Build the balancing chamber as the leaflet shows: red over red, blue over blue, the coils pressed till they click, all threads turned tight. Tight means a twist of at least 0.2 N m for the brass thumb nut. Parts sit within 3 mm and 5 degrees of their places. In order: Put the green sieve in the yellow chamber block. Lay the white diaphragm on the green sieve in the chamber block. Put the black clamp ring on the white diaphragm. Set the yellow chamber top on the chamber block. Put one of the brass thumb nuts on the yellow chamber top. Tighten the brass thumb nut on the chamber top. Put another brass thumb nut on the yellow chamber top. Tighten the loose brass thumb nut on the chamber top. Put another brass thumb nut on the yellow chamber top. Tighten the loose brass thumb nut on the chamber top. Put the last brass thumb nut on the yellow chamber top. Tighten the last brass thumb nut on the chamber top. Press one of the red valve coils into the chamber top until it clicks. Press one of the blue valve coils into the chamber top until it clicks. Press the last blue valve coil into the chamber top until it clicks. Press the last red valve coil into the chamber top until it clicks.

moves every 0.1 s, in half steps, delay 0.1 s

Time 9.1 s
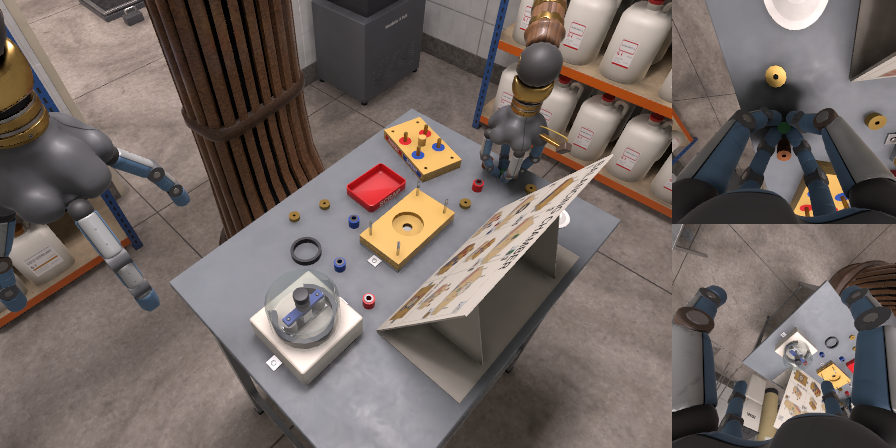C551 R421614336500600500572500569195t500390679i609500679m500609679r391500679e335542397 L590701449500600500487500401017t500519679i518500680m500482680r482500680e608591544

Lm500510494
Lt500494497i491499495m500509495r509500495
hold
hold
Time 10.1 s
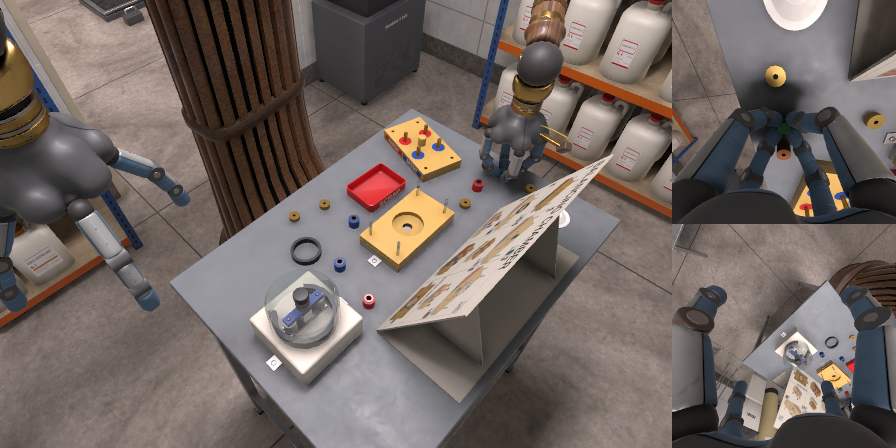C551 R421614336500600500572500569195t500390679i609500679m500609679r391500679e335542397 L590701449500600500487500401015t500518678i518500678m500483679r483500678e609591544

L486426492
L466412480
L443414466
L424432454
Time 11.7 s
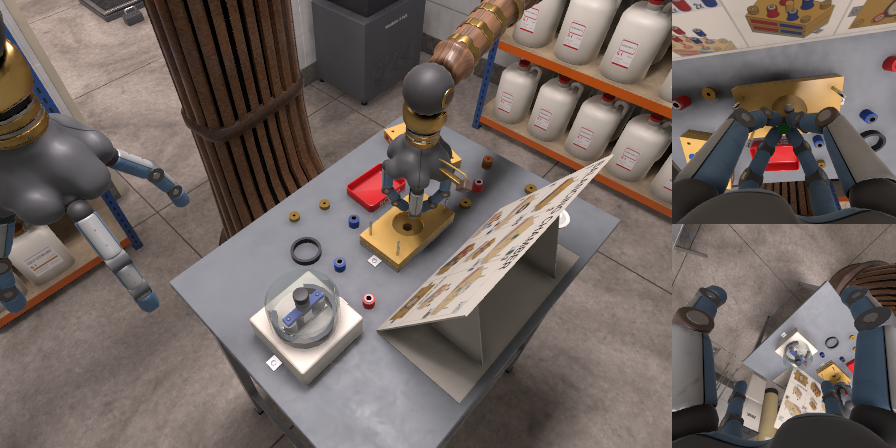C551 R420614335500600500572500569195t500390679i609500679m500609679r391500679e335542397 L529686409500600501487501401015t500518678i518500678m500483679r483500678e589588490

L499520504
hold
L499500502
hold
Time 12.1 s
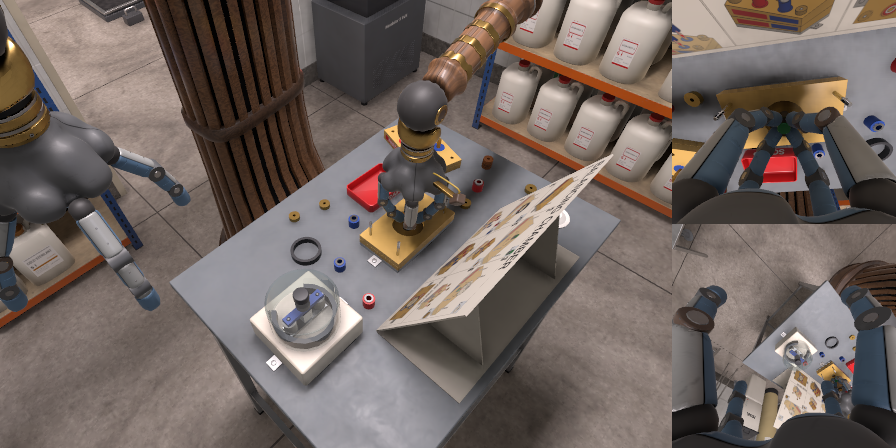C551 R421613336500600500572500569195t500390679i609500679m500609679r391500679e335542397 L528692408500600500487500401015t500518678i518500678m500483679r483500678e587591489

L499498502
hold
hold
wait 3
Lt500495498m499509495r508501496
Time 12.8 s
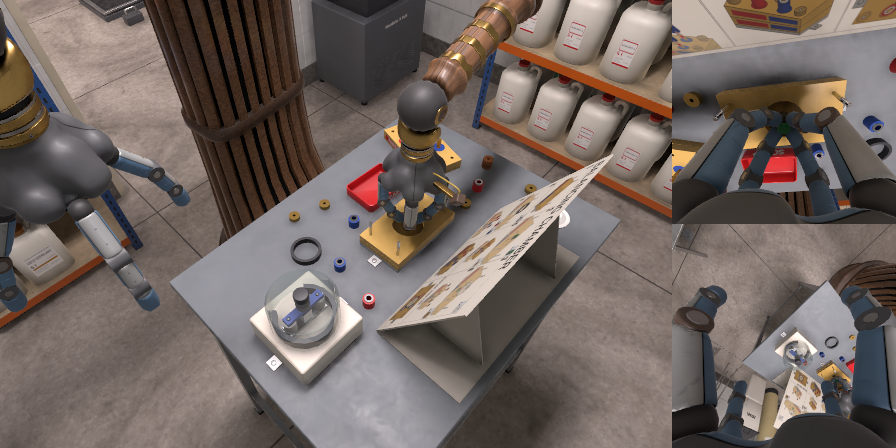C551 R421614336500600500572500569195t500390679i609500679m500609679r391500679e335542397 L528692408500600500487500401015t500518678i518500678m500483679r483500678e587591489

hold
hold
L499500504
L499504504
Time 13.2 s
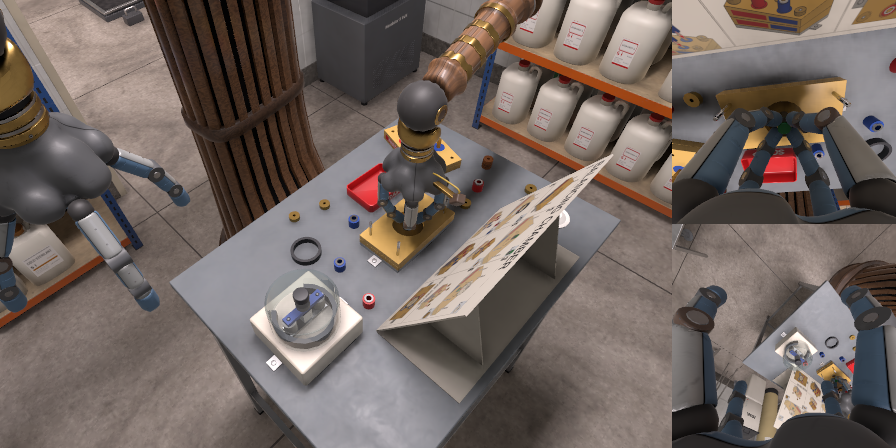C551 R421614336500600500572500569195t500390679i609500679m500609679r391500679e335542397 L528692408500600500487500401015t500518679i518500678m500483678r483501679e587591489

L499506504
L501508504
L501508504
L499508502
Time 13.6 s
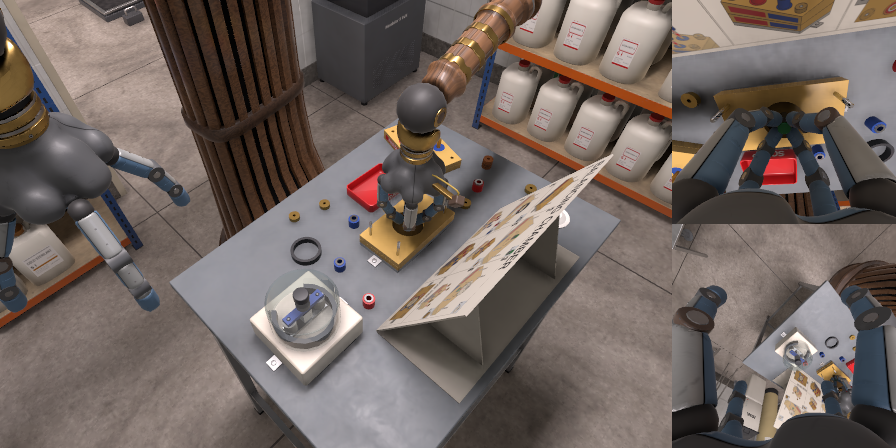C551 R421614336500600500572500569195t500390679i609500679m500609679r391500679e335542397 L528693408500600500487500401015t500518679i518500678m500483678r483501679e587592489

L499506502
L499506502
L501508502
L501508504
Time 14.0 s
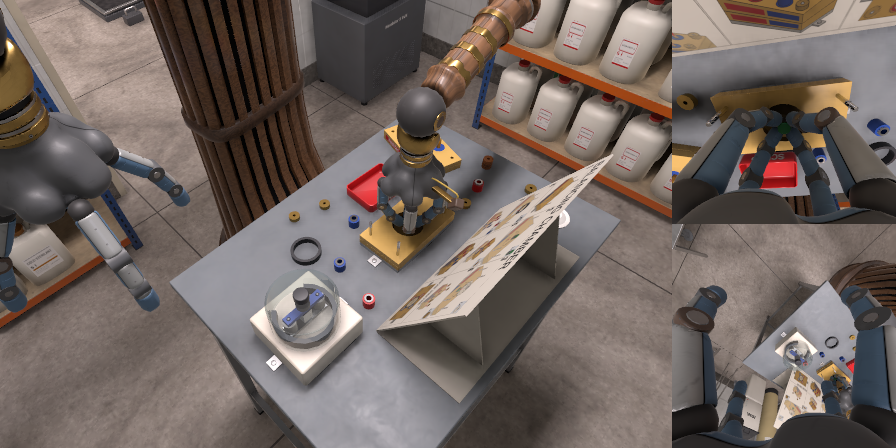C551 R421614336500600500572500569195t500390679i609500679m500609679r391500679e335542397 L528695408500600500487500401015t500518679i518500678m500483678r483501679e587593489

L499506504
hold
hold
hold
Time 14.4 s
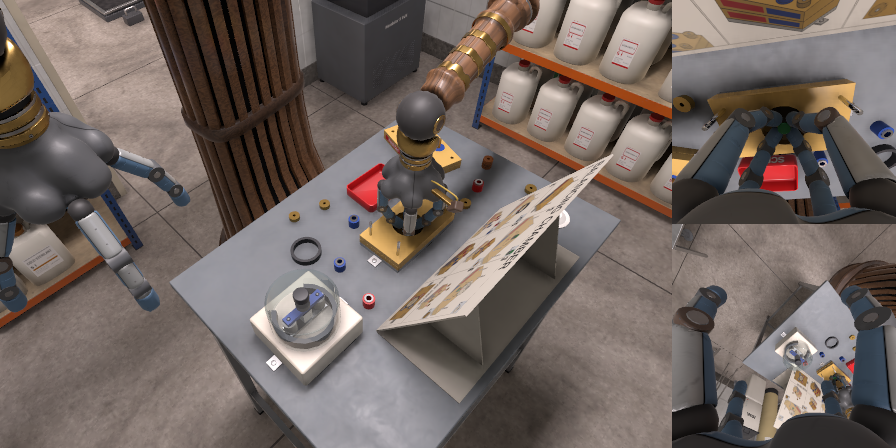C551 R421614336500600500572500569195t500390679i609500679m500609679r391500679e335542397 L528697408500600500487500401015t500518679i518500678m500483678r483501679e587594489

Lt500497498i496500498m500504498r504500498
Lt500499500i499500500m500501500r501500500
Lt500501500i501500500m500499500r499500500
Lt500502500i502500500m500498500r498500500
Lt500502499i502500499m500498499r498500499
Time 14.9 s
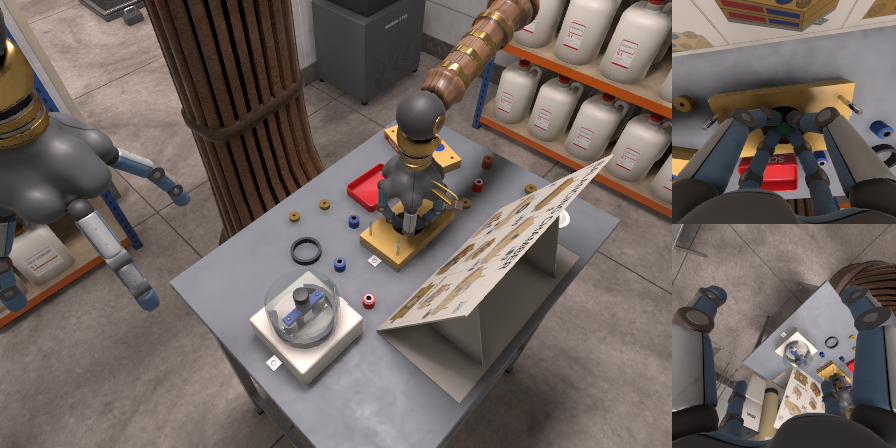C551 R421614336500600500572500569195t500390679i609500679m500609679r391500679e335542397 L528697408500600500487500401018t500519679i519500679m500482679r481501679e587594489

Lt500503500i503500500m500497500r497500500
Lt500502500r497500500
Li503500500m500498500r496500500
L501492504r496500501
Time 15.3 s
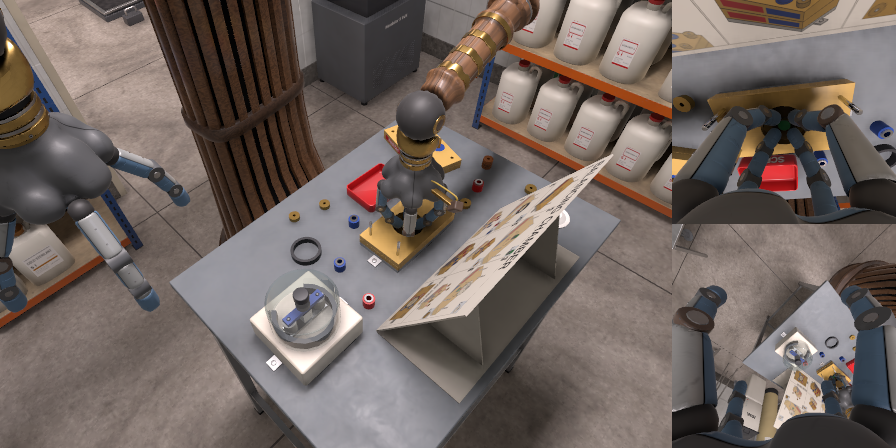C551 R421614336500600500572500569195t500390679i609500679m500609679r391500679e335542397 L528697408500600500487500401022t500522679i520500678m500480678r480501678e587594489

L501482504m500498500
L499474502
L499472502r500500501
L499478502r501500500
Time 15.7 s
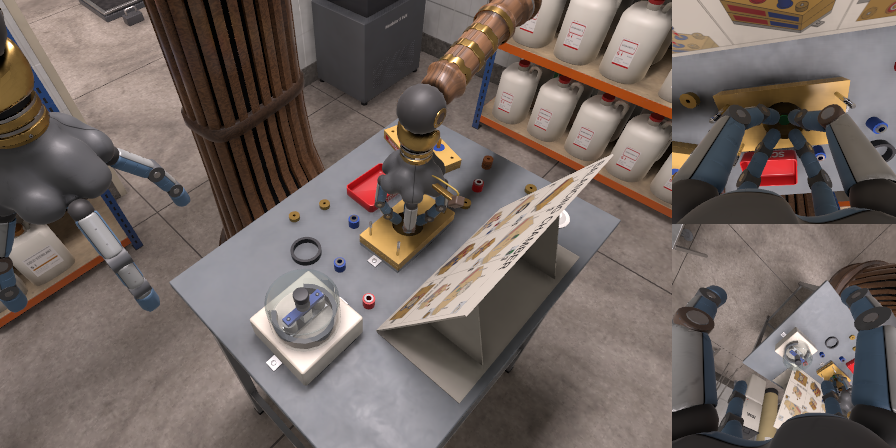C551 R421614336500600500572500569195t500390679i609500679m500609679r391500679e335542397 L528694408500600500487500401024t500522679i523500678m500478678r477501679e587592489

L499488502i500500501m500499501
hold
hold
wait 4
L501486502500496500500
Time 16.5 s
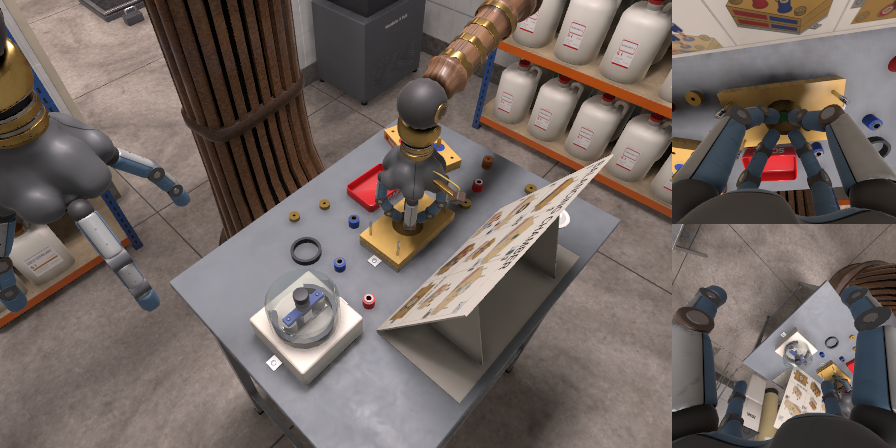C551 R421614336500600500572500569195t500390679i609500679m500609679r391500679e335542397 L528691408500600500487500401025t500522679i523500679m500477679r477501679e588591489

L503472505500488500500
L508452508499478502500
L519436514499470502500e519478522
L542426528499460502500e533472545
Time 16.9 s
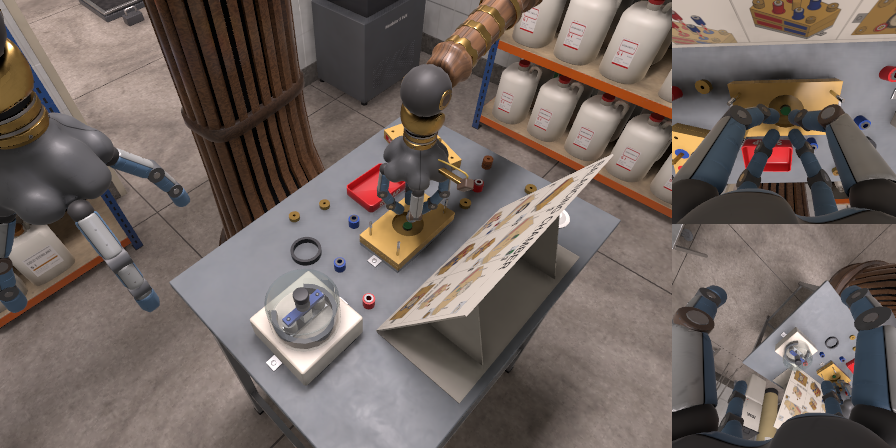C551 R421614336500600500572500569195t500390679i609500679m500609679r391500679e335542397 L529685409499600500496500400025t500522679i523500679m500477679r477501679e589588491

L565426543499452504500e542468564
L587442553499448504500e548472582
L595464560501448504500e545488591
L601482563501448504500
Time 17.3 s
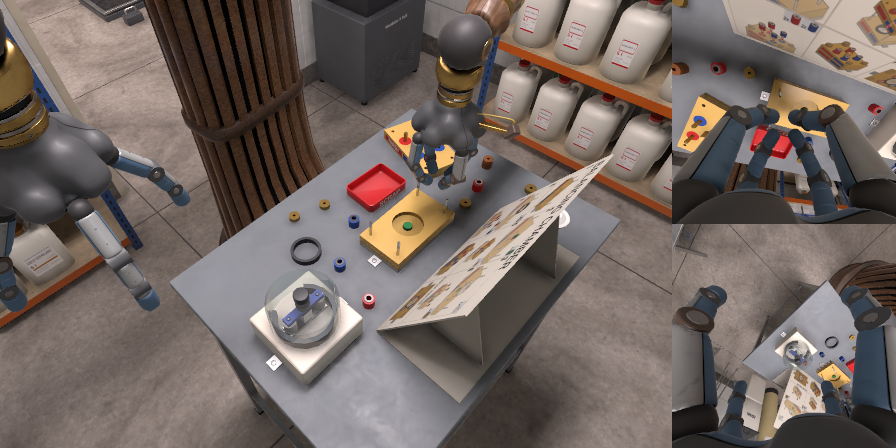C551 R421614336500600500572500569195t500390679i609500679m500609679r391500679e335542397 L545669418498600497536499407025t500522679i523500679m500477679r477501679e599581506

L603492564501448504500
L603498562503448503500
L605498554503448503500
L611500541501448504500
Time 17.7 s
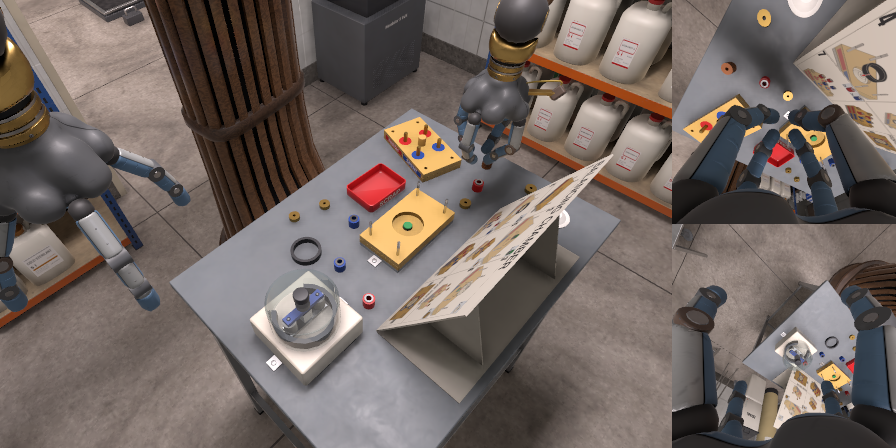C551 R421614336500600500572500569195t500390679i609500679m500609679r391500679e335542397 L568668431495600497570501429025t500522679i523500679m500477679r477501679e607580528

L615500526501448504500
L613498498503448505500
L606500469503450503500
L591512440502462501500
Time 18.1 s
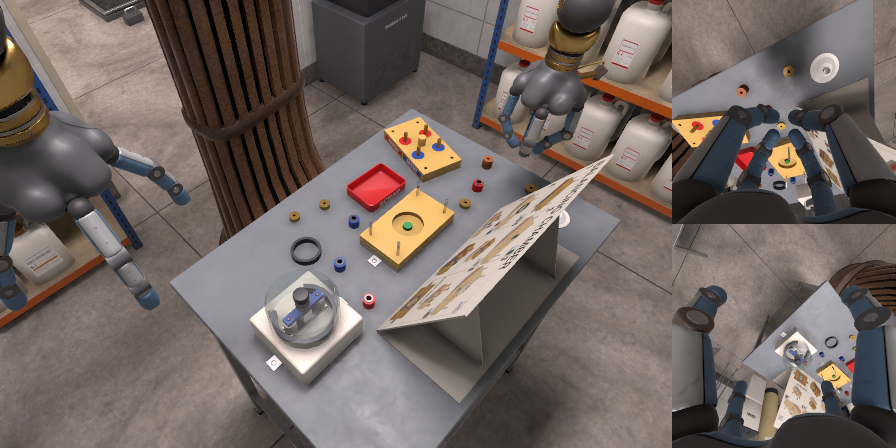C551 R421613336500600500572500569195t500390679i609500679m500609679r391500679e335542397 L593668434492600496593506463025t500522679i523500679m500477679r477501679e609581540

L577528424500476500500
L556558433500488500500
L541582451
L522586473
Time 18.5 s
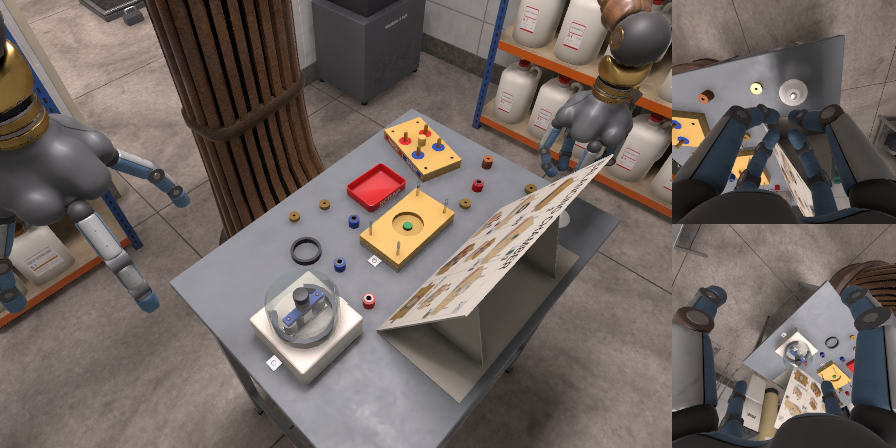C551 R421614335500600500572500569195t500390679i609500679m500609679r391500679e335542397 L609677419491599496597508479025t500522679i523500679m500477679r477501679e606586526

L509574490
L501552498
L498532501
L498514501
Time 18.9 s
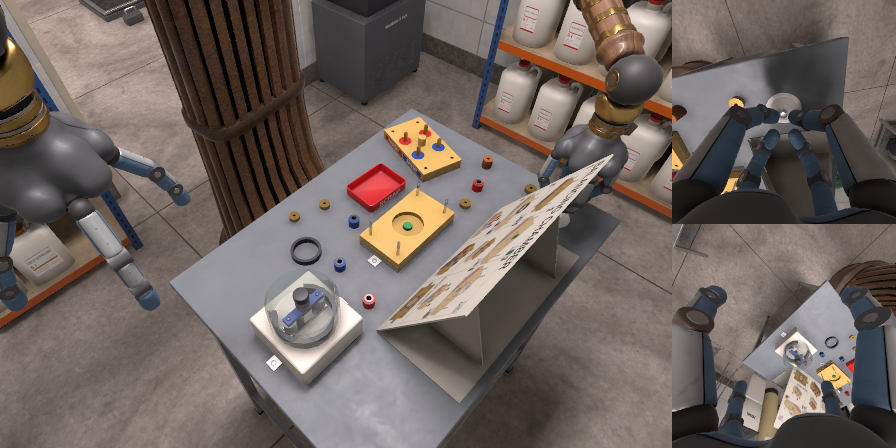C551 R421613336500600500572500569195t500390679i609500679m500609679r391500679e335542397 L612692416492600496597507478025t500522679i523500679m500477679r477501679e603595520

L498504501
hold
hold
hold
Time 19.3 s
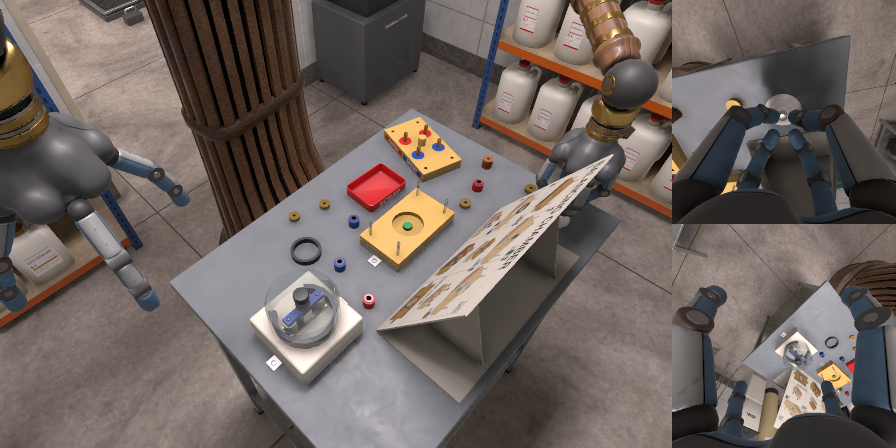C551 R421614336500600500572500569195t500390679i609500679m500609679r391500679e335542397 L612693416492600496597507478025t500522679i523500679m500477679r477501679e602596520

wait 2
L499508504
L499518504
L499524504
L499524504
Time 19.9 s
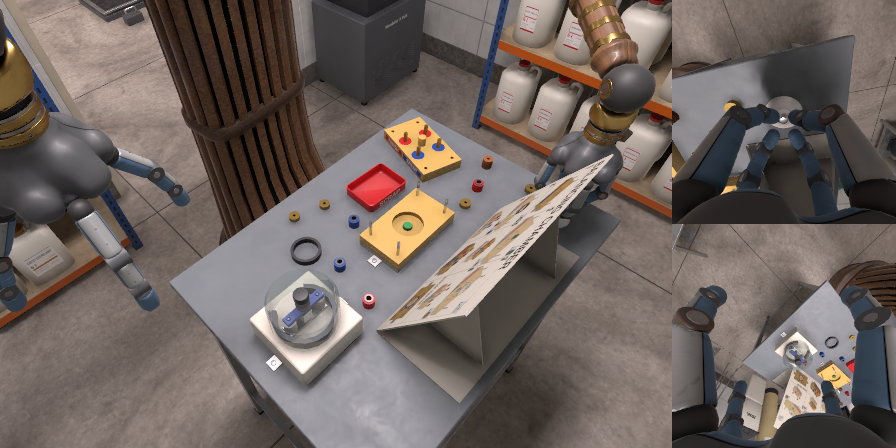C551 R421614336500600500572500569195t500390679i609500679m500609679r391500679e335542397 L611696416492600496597507478025t500522679i523500679m500477679r477501679e602597519

L499516504
L499508504
hold
hold
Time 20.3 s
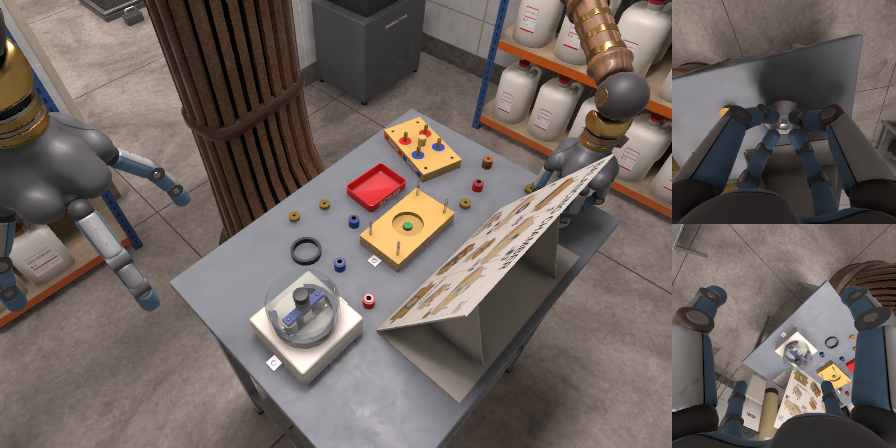C551 R421614336500600500572500569195t500390679i609500679m500609679r391500679e335542397 L611699416492600496597507478025t500522679i523500679m500477679r477501679e601599519

hold
L501500502t500495500i494500500m500506500r505499500
hold
Lt500495500i494500499m500506499r505500500
Lt500495500i500500499m500507499r506500499
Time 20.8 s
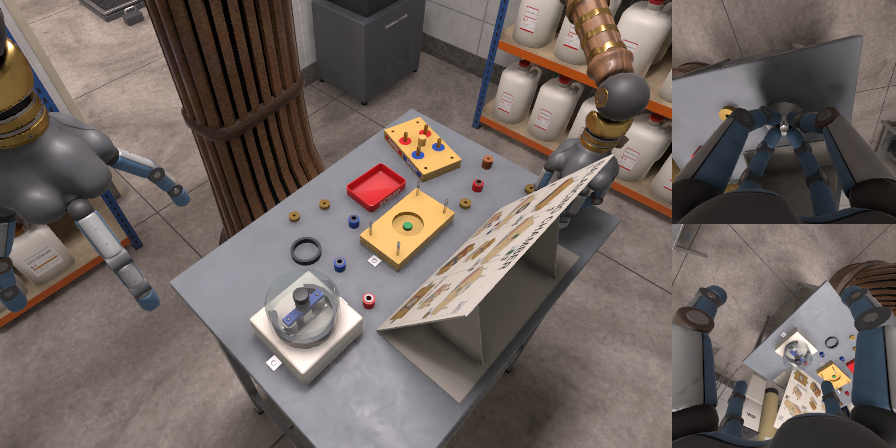C551 R421614336500600500572500569195t500390679i609500679m500609679r391500679e335542397 L612700416492600496597507478018t500519679i519500680m500481680r480500679e601599519

L499498504t500495500r501500499
Lt500495500m500501500
Lt500498498i496500498m500505497r505500497
Lt500496496i491500496m500509494r509500496
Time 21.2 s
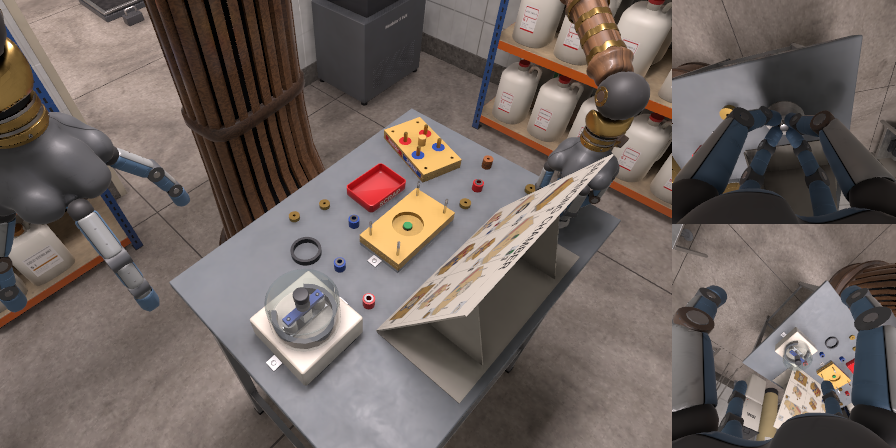C551 R421614336500600500572500569195t500390679i609500679m500609679r391500679e335542397 L611699416492600495597507478012t500515680i519500679m500483680r482500679e601599519

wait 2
Lt500495498i495500498m499508496r508500496
Lt500495497i494500497m499509495r509500495
Lt500494497i493500497m499511495r510500495
Lt500493496i492500496m499512494r511500494
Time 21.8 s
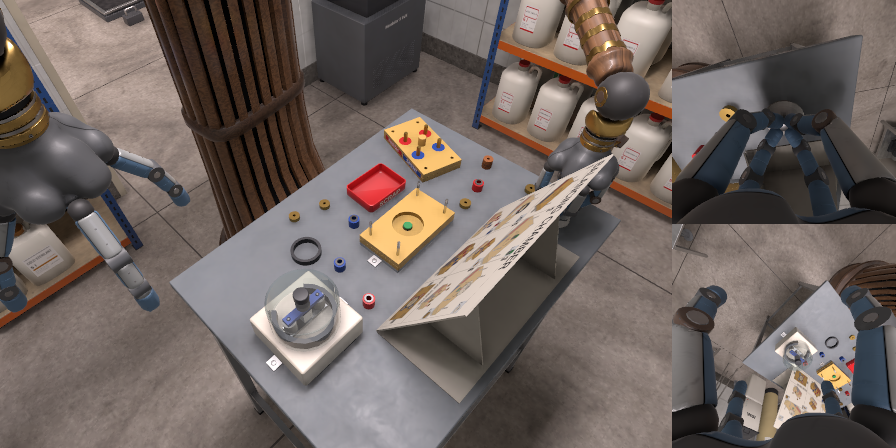C551 R421614336500600500572500569195t500390679i609500679m500609679r391500679e335542397 L611699416492600495597506478010t500514678i514500677m501485678r485500678e601599519

L499494502
L499488502e499504498
L499470504t500496498i496499498m499507496r507499496
L498446506
L493420510i495499497r508499496
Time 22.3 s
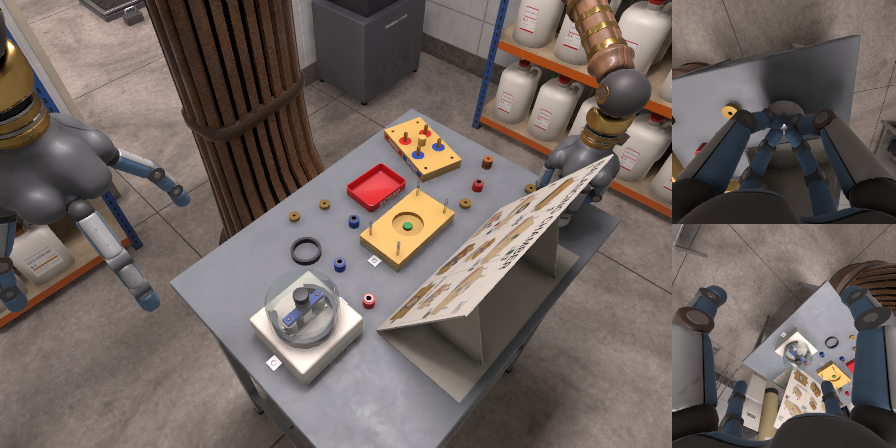C551 R421614336500600500572500569195t500390679i609500679m500609679r391500679e335542397 L611697417492600496597507478009t500514678i514501677m501486679r485501678e602599520

L482400520500500500500
L468400539
L450418561t500495497i493500496m499509495r510499495
L432448574t500494497i492500496m499510495
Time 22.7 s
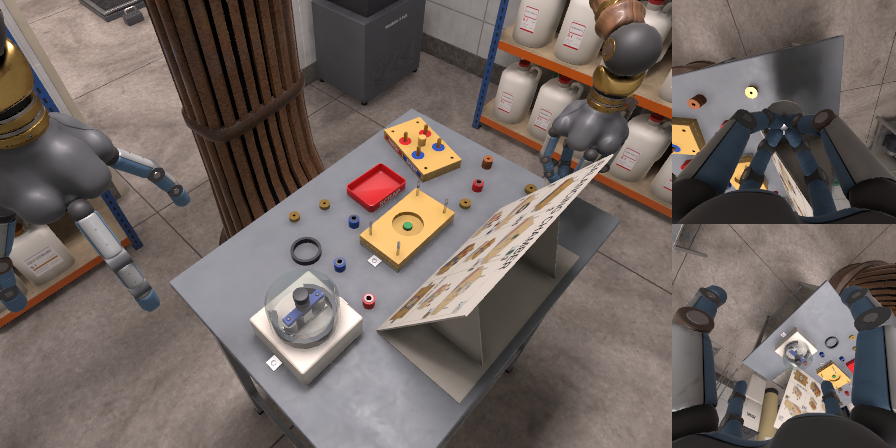C551 R421614336500600500572500569195t500390679i609500679m500609679r391500679e335542397 L609679419493600495597506478009t500514678i514501677m501485679r485501678e606587528

L415478576t500493497m499511494r511499494
L400496555
L386500522e499512498
L382500492r511500494e494514463
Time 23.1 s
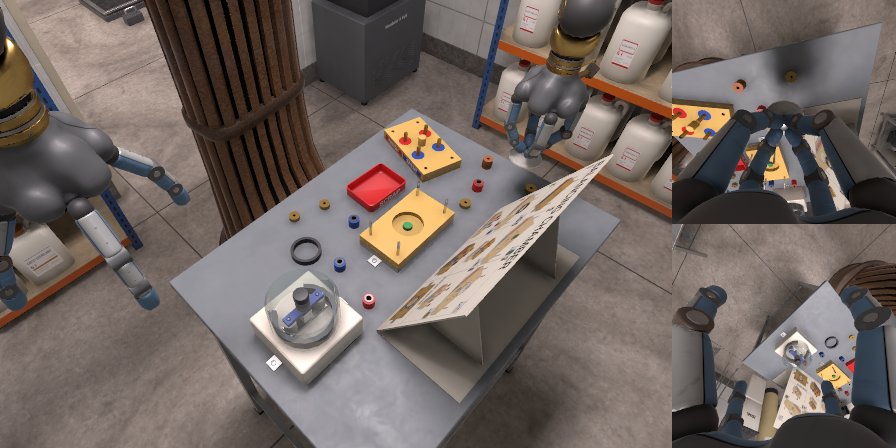C551 R421613336500600500572500569195t500390679i609500679m500609679r391500679e335542397 L592670434494600495598505478009t500514678i514501677m501485679r485501678e609582541

L382500469
L388500454
L393500445
L395502444t500496497i495499497m498507496r508500496
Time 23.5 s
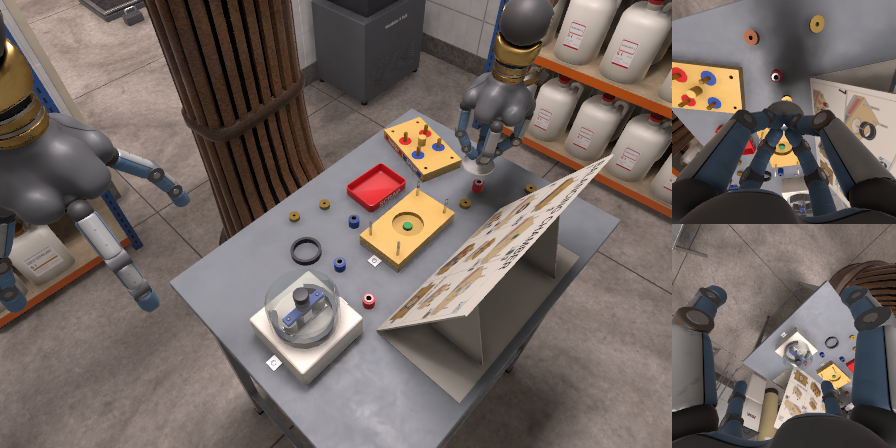C551 R421614335500600500572500569195t500390679i609500679m500609679r391500679e335542397 L564670429493600495597506478009t500514678i514501677m501485679r485501678e607584528

L396508442
L400522443
L407538447t500496498i495500497
L424552458t500495498i494500497m499508496r509499495
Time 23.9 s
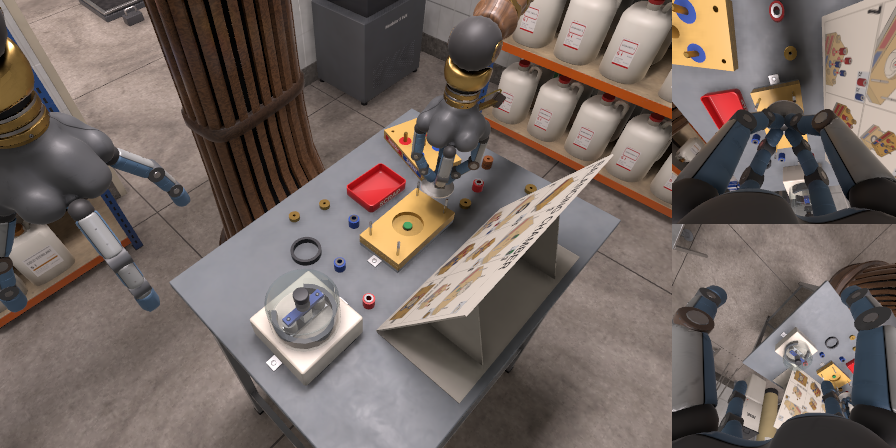C551 R421614336500600500572500569195t500390679i609500679m500609679r391500679e336542397 L543672417493600496597506478009t500514678i514500677m501485679r485501678e599586507

L451558474t500494497i492500496m499509495r510499494
L477554487i491500495m499510494r512499493
L490538497
L497522503r511500494
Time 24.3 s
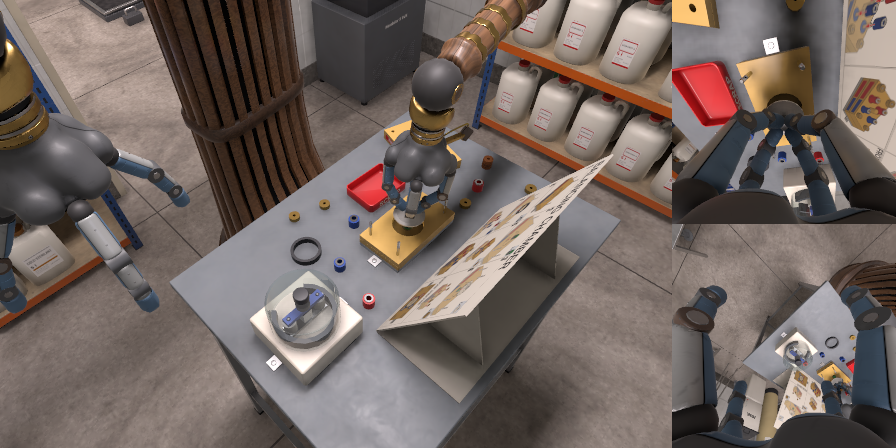C551 R421614335500600500572500569195t500390679i609500679m500609679r391500679e336542397 L529685408493600496597506478009t500514678i514501677m501485678r485501678e591594496

Lm498510495
hold
Lt500496498i495500497m498506497r508499496
hold
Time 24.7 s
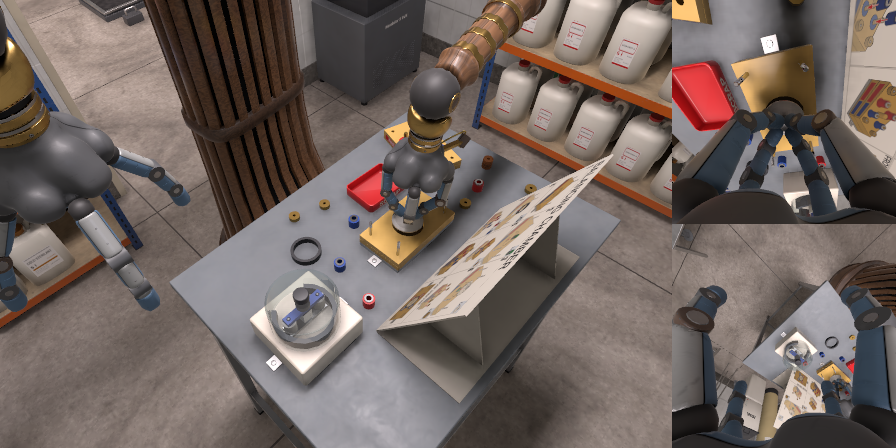C551 R421613336500600500572500569195t500390679i609500679m500609679r391500679e335542397 L528688408492600496597506478009t500514678i514501677m501485678r485501678e591596496

L501498502
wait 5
Li493500496m499507496r509500495
hold
Lt500495497m499508496r510499495
hold
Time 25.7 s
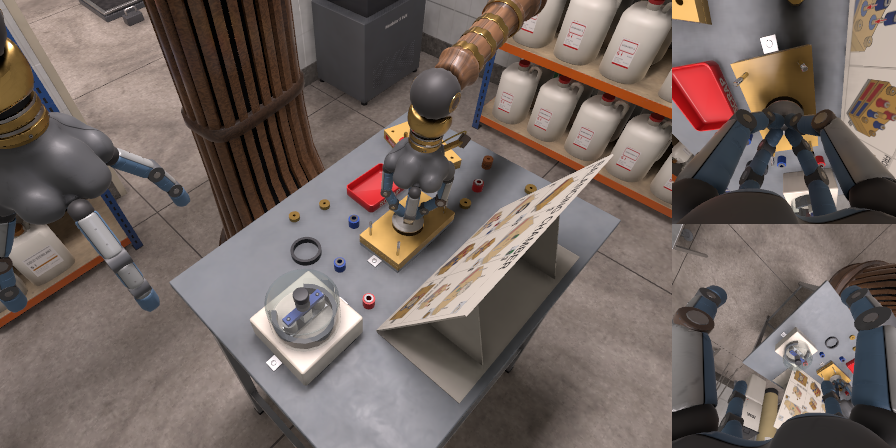C551 R421614336500600500572500569195t500390679i609500679m500609679r391500679e335542397 L528688408492600495597506478009t500514678i514501677m501485678r485501678e591596496

L497500503498500493500
L495506503491500479500
L494510500490500476500
L495510503i492500496r510500494
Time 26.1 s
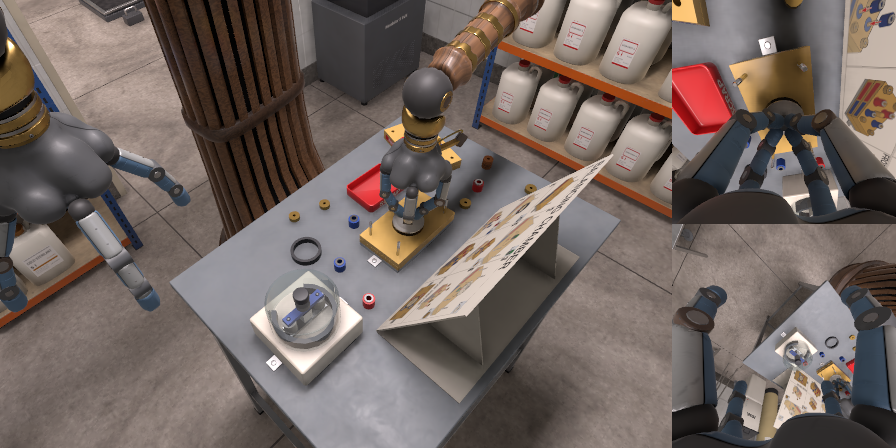C551 R421614336500600500572500569195t500390679i609500679m500609679r391500679e335542397 L528689408500600493598499478009t500514678i514501677m501485679r485500678e590594494

L496506505
L498502508
L498502508502500501500
L499504504507500506500
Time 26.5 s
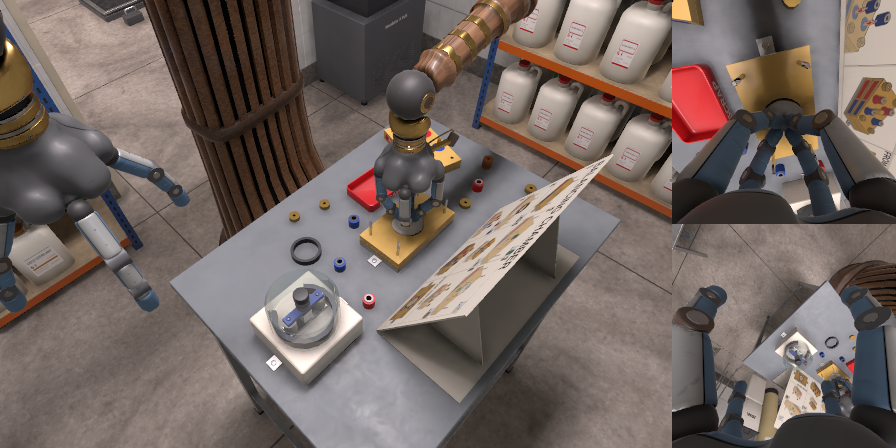C551 R421614336500600500572500569195t500390679i609500679m500609679r391500679e336542397 L527691408505599491597493478009t500514678i514501677m501485679r486501678e589594492

L500506500508500508500
L501508498510500509500t500494497i491499495m498508496r511499494
L501508496508500508500t500493496i490499494
L501510498r510498495
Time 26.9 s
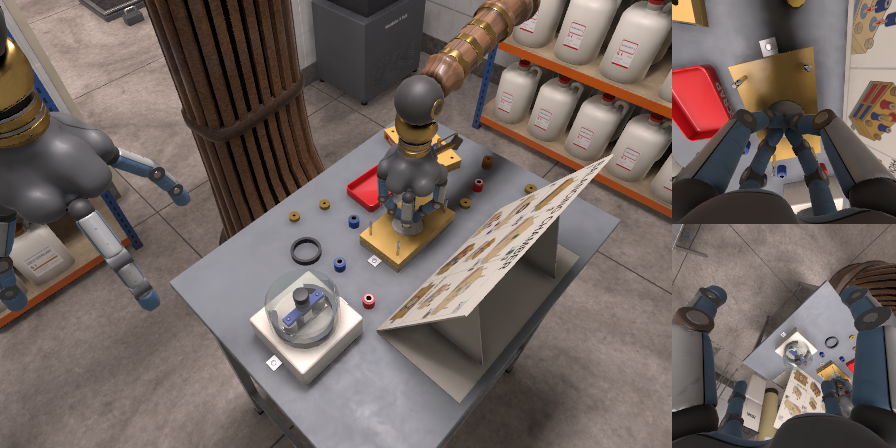C551 R421613336500600500572500569195t500390679i609500679m500609679r391500679e336542397 L528692408500600497598499478009t500515678i514501677m501486678r486501677e589595492

L500510500
hold
hold
hold
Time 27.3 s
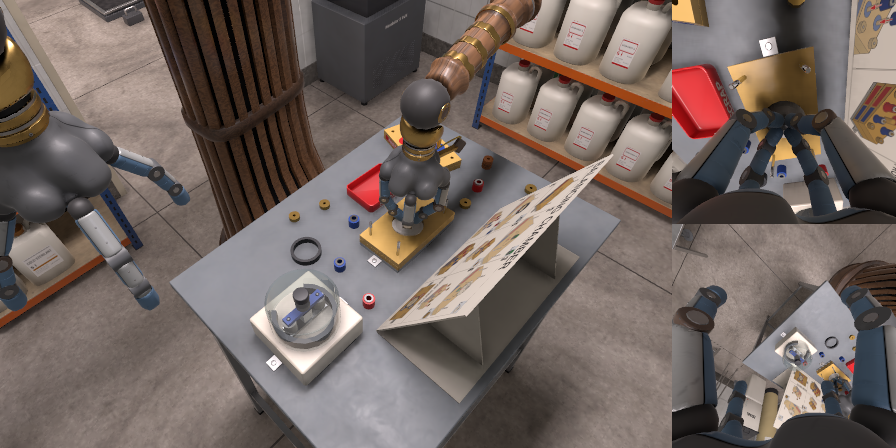C551 R420613336500600500572500569195t500390679i609500679m500609679r391500679e336542397 L528692408498600498598502478009t500515678i515501677m502486678r487501677e588596492

L498510499i488499493r508499496
Li491499495m498511494
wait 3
L499504502
L501498504
L500498506
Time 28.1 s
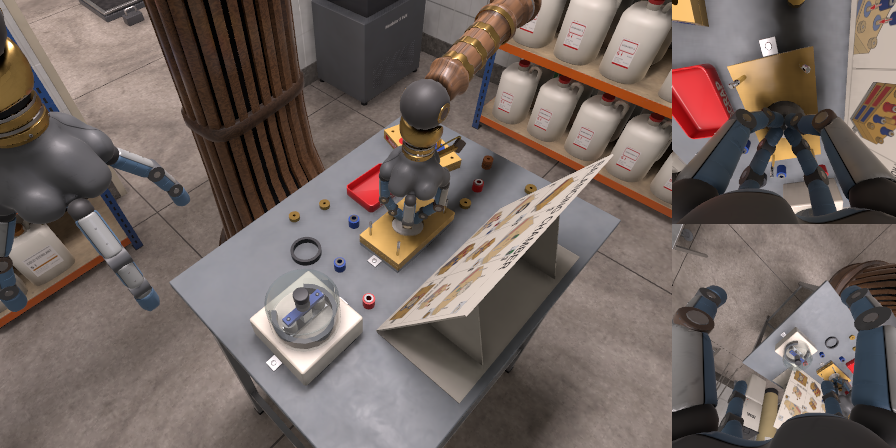C551 R421614336500600500572500569195t500390679i609500679m500609679r391500679e336542396 L528692408498600498598502478009t500515678i515501678m502486678r488501677e588596492

L500498508
L498500506
L499502502
L500502500
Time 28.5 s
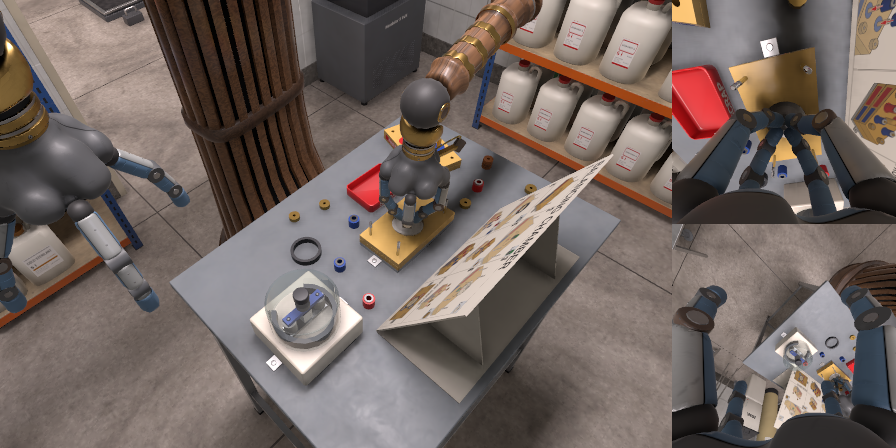C551 R421614336500600500572500569195t500390679i609500679m500609679r391500679e335542397 L528692409498600498598502478009t500515678i515501677m501486678r487501677e589596492

L498504499m499511494r510499495
L499504498
L499504498
Lt500496498i495499498m499507496r507499496
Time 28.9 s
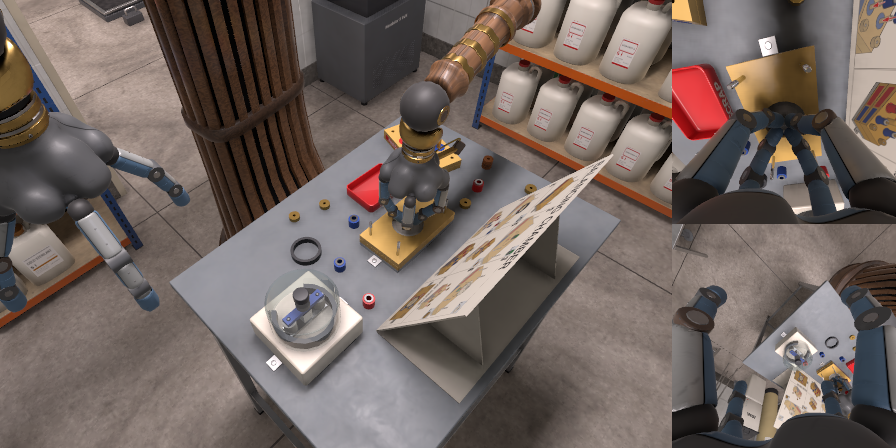C551 R421613336500600500572500569195t500390679i609500679m500609679r391500679e335542397 L528693408498600498598502478009t500515678i515501677m501486678r487501678e588596492

hold
hold
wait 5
Lt500497499i497500499m500504498r504499498
Lt500499500i499500500m500501500r501500500
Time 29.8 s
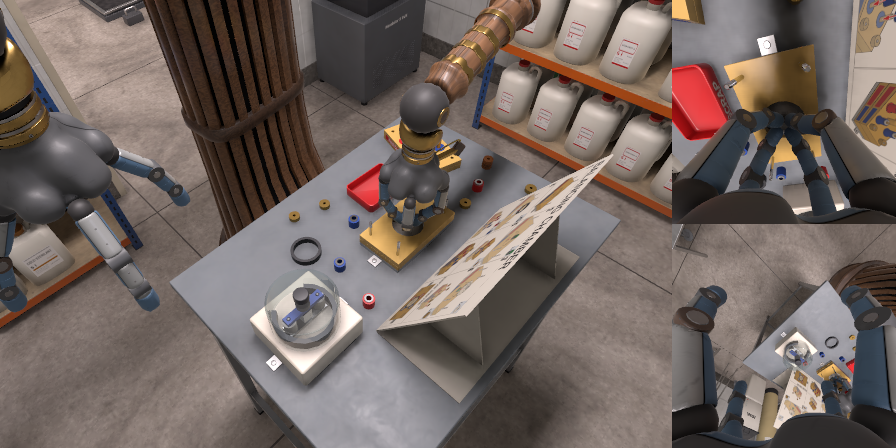C551 R421614336500600500572500569195t500390679i609500679m500609679r391500679e335542397 L528694408498600498598502478009t500515678i515501677m501486678r487501678e588597492

Lt500501500i501500500m500499500r499500500
Lt500502500i502500500m500498500r498500500
Lt500502499i502500499m500498499r498500499
Lt500503500i503500500m500497500r497500500
Lt500508500i509500500m499491500r491500500
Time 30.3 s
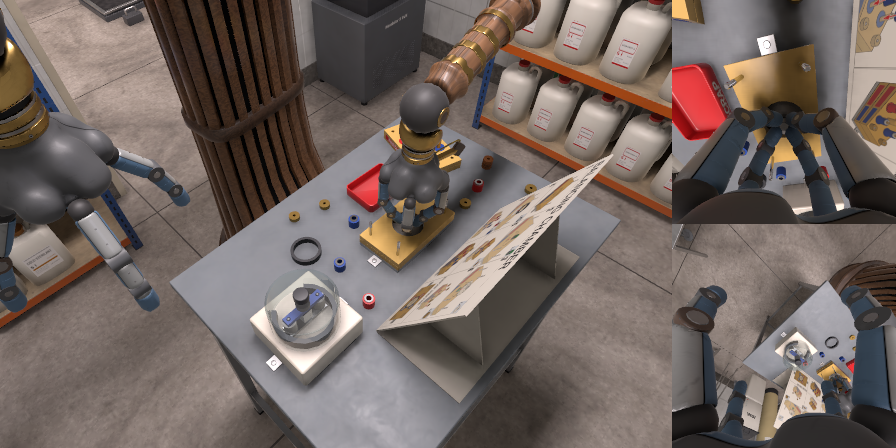C551 R421614336500600500572500569195t500390679i609500679m500609679r391500679e335542397 L528694408498600498598502478014t500517678i517501677m501484678r484501678e588597492

Lt500513500i514499501m499486501r486499501
Lt500517500i518499501m499482501r482499501
Lt500518500i520499501m499481501r480499501
Lt500518500i520500501m500480500r480500500
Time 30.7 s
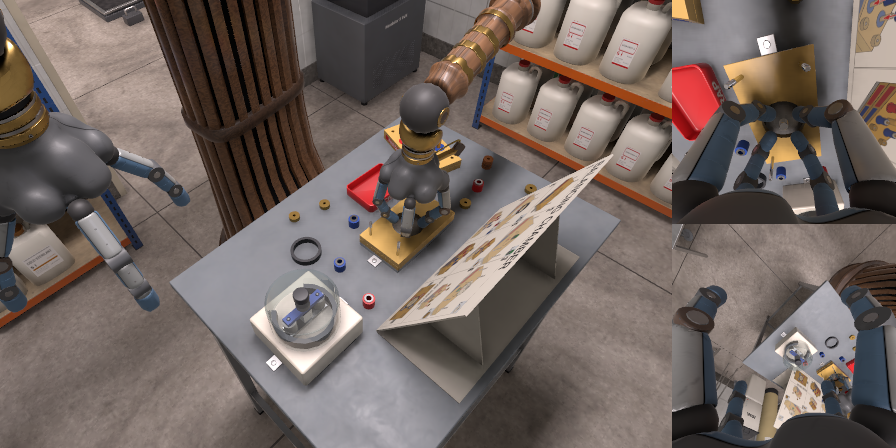C551 R421614336500600500572500569195t500390679i609500679m500609679r391500679e335542397 L528694408498600498598502478045t500533678i532500678m500469679r469500678e588597492

Lt500513500r485500500
Lm500491500
Li505500500
L501496502
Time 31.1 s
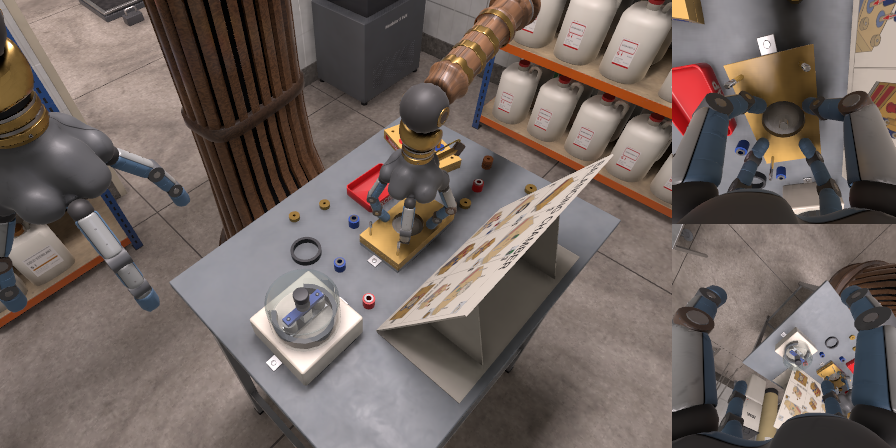C551 R421614336500600500572500569195t500390679i609500679m500609679r391500679e335542397 L528694408498600498598502478077t500549678i548500678m500452679r452500678e588597492

L501488504
L497472503500502500500i500500501
L491452502500508500500i499500500
L470440496501516498500
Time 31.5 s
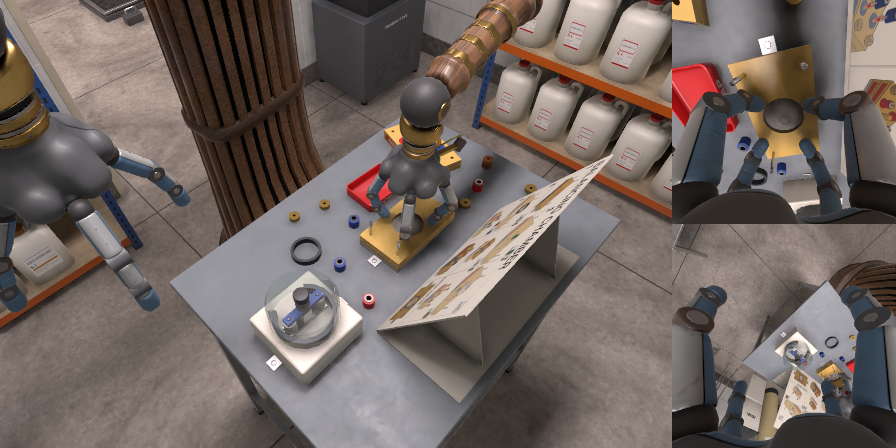C551 R421614336500600500572500569195t500390679i609500679m500609679r391500679e335542397 L528689408498600498597502477078t500549678i550500679m500451679r451500679e588595492

L433438488501526498500i499500500
L400448480501532498500
L384470478501534498500
L379488479501534498500
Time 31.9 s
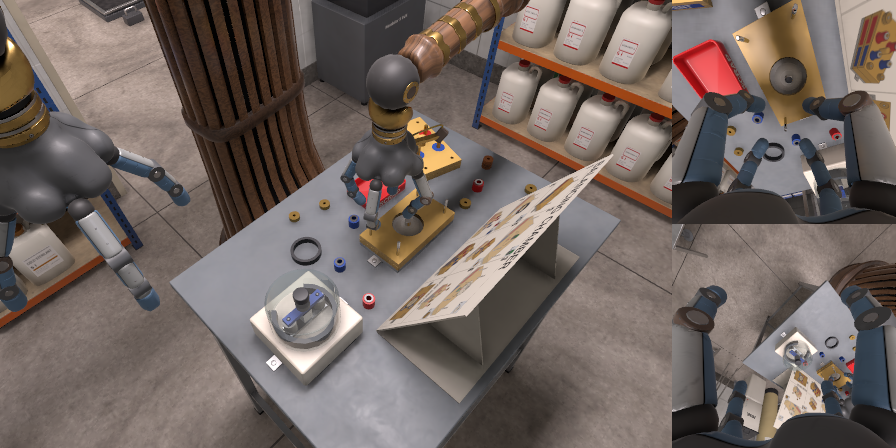C551 R421614336500600500572500569195t500390679i609500679m500609679r391500679e335542397 L511678404499600499590501457078t500549678i549500679m500451679r451500679e583588483

L379500479500534500500
L384516478500534500500
L389536480500534500500
L409550485500532500500
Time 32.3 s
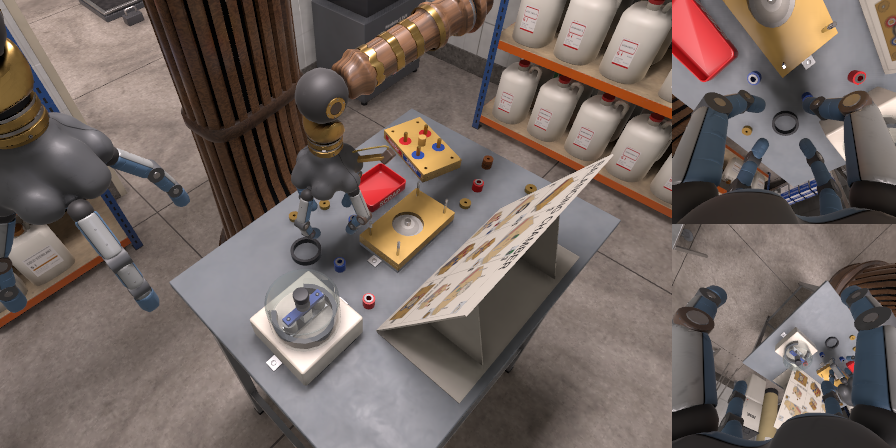C551 R421614336500600500572500569195t500390679i609500679m500609679r391500679e336542397 L488679399500600500578500437078t500549678i549500679m500451679r451500679e566588466

L440560492498526499500
L469556498498518499500
L489542501498512501500
L499524502498508501500
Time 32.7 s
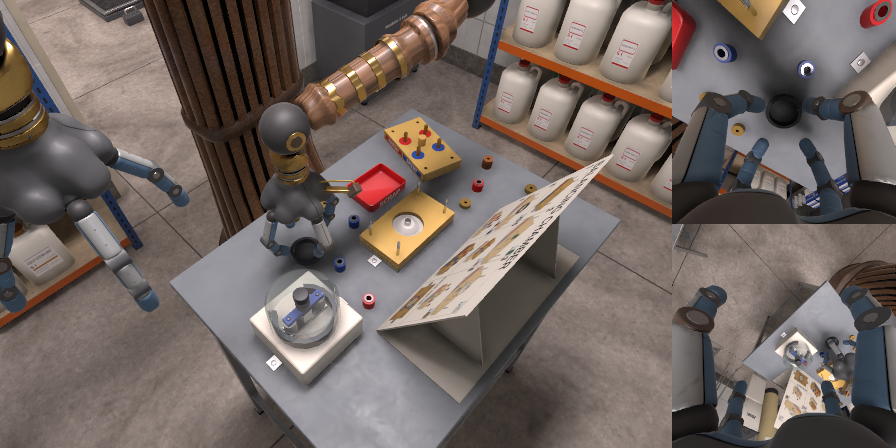C551 R420614336500600500572500569195t500390679i609500679m500609679r391500679e336542397 L472692396501600501563500422078t500549678i549500679m500451679r451500679e552594459

L499508502
hold
hold
hold
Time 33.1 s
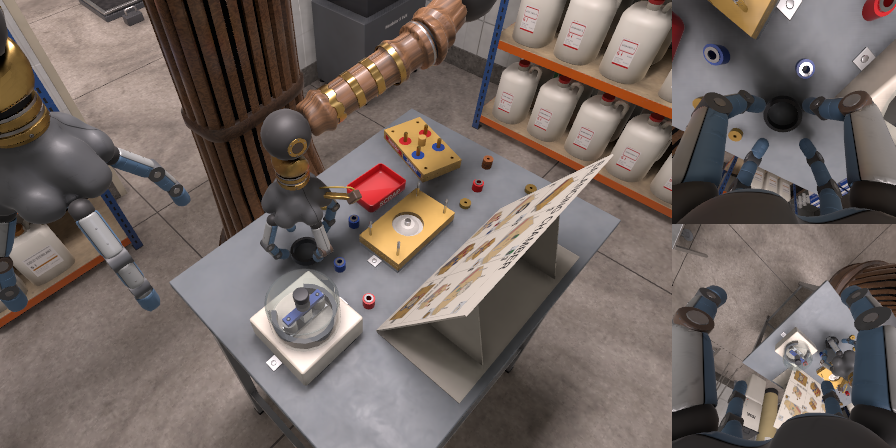C551 R421613336500600500572500569195t500390679i609500679m500609679r391500679e336542397 L472694396500600500561500421078t500549678i549500679m500451679r451500679e551596459

hold
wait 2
L501510504
L502520507
L500524506
